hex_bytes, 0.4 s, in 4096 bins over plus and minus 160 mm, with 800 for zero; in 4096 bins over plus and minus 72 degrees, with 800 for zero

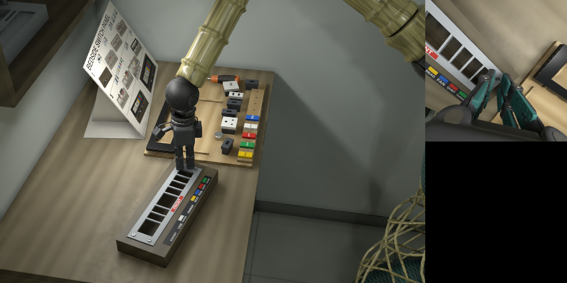R -76 1021 1097, 0 100 0, -11 0 99, 16. Base. Camera 1868, 0 65 76, 100 0 0

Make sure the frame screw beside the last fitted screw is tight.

7937BD77C800800800DC5800800800
